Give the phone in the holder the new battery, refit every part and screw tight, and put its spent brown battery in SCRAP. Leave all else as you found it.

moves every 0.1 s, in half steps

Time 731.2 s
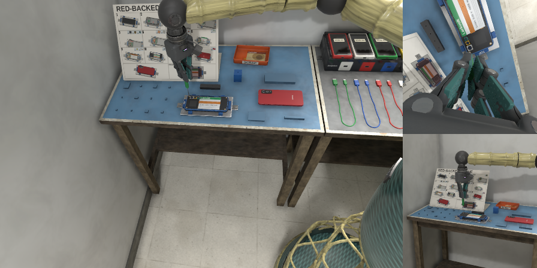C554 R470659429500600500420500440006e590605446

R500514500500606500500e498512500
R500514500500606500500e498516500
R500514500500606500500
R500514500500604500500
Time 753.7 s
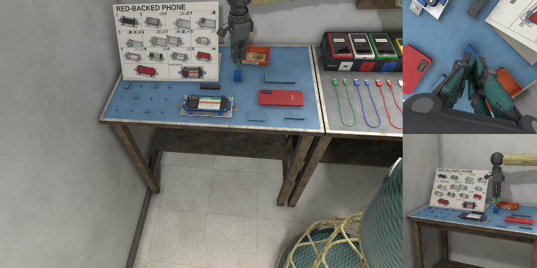C554 R520663455501600500474500597006e640606460

R500514500
R500512498
R500508498
R500504500
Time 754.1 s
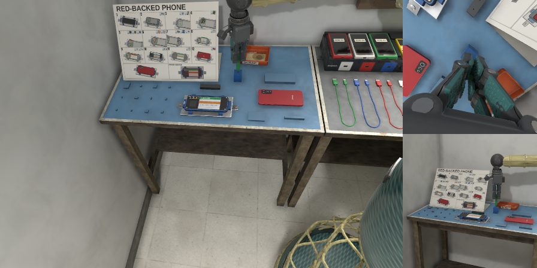C554 R520665455501600500474500597006e641607460

hold
hold
R500504500500500500524
hold
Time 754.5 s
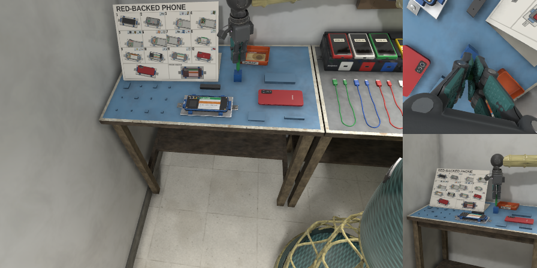C554 R520665455500600499474501597011e641607460

hold
R498500498
hold
hold
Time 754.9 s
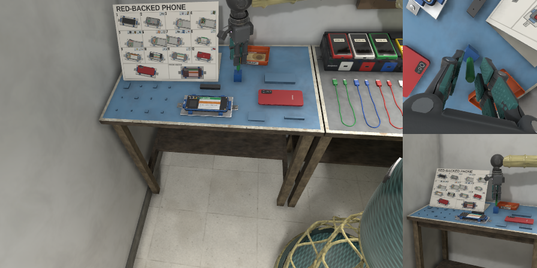C554 R520665455500600500474501597030e641607460

R500490500
R500474500
R500458498
R500450498e498486500
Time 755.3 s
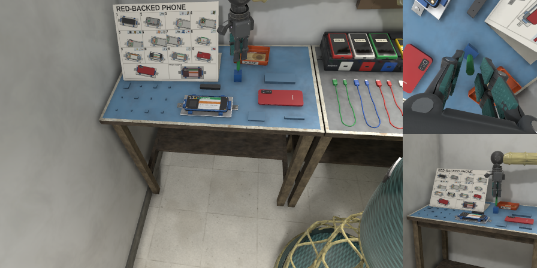C554 R520661455500600500474501597030e641605460

R502454496
R509468493500502500500
R524484478500506498511
R546496460500512498500
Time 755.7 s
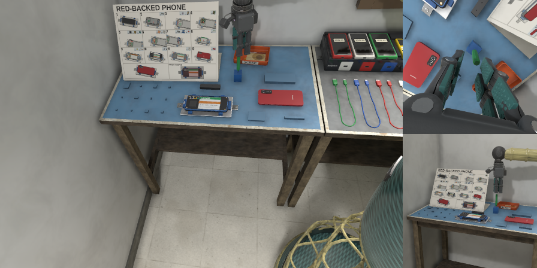C554 R523653453501600500476500597031e643602460

R561510445500516500522
R568518440500518500500e564512502
R568532442500520500511e558520497
R561548445498520500500e554524499
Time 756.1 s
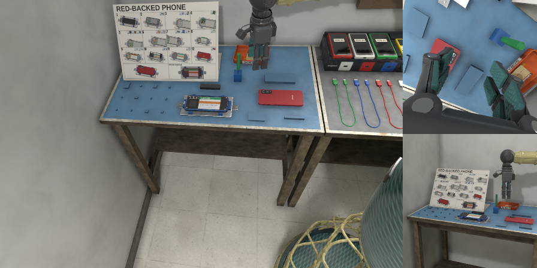C554 R538658440500600500491500600064e655605460

R557558449498520500512e549522496
R555570451498520498500e545530496
R550564456500520500510e539526494
R548568456500518500500
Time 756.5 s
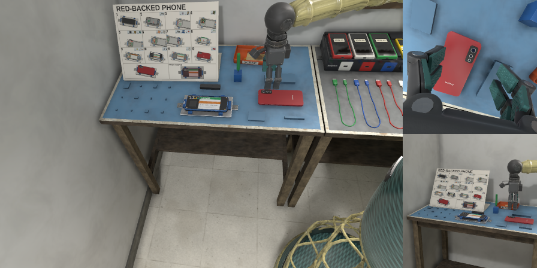C554 R549673430500600500506500600085e665610459

R541556464500514500505
R531544471498512500500
R518526482
R507510493
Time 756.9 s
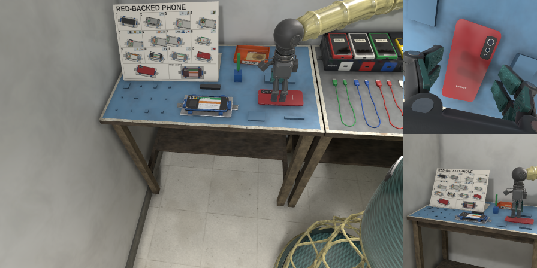C554 R555681424500600500513500599090e670613458

hold
hold
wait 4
R498500498
hold
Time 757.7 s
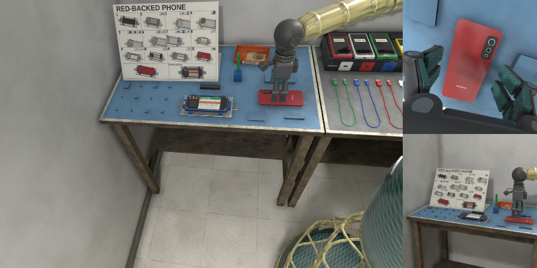C554 R555681424500600499512501599090e670613458

hold
hold
R510512499500502500497
R518528496
R518536496
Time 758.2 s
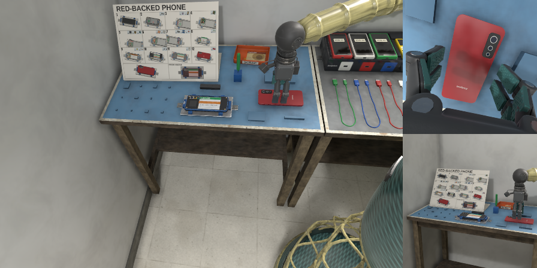C554 R557684424500600499513501599087e672614458

R510534497
R504522498
R502508500502500500487
R500502500
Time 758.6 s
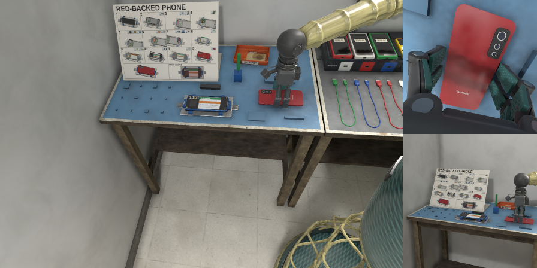C554 R558689424500600500513500599078e673615458

hold
hold
hold
hold
R500484500
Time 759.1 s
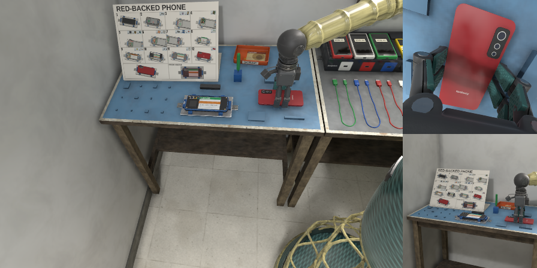C554 R558689424500600500513500599078e673615458

R496470500e500494502
R470464497500500498500e469494507
R442470493e433502508
R412480492502500498500
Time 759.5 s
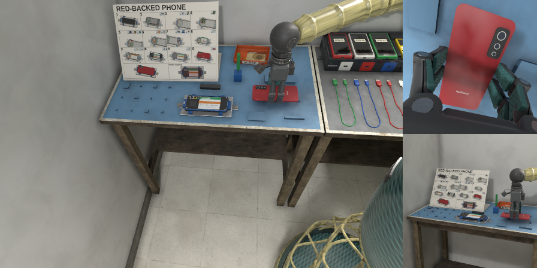C554 R550682423501600500513500599078e667614459

R399496489
R392500490504500498500
R392500490e386510496
R392500490504500500500
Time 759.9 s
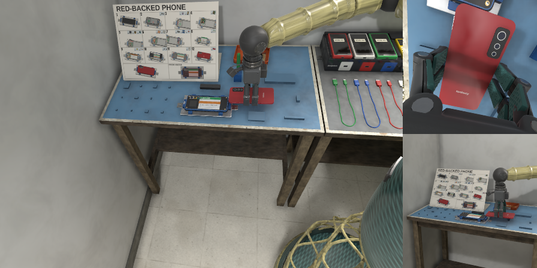C554 R527682421503600502513498599078e642615460

R394500490504500500500
R392500490
R392500490504498500500e394504476
R394500490504498500500e398504473
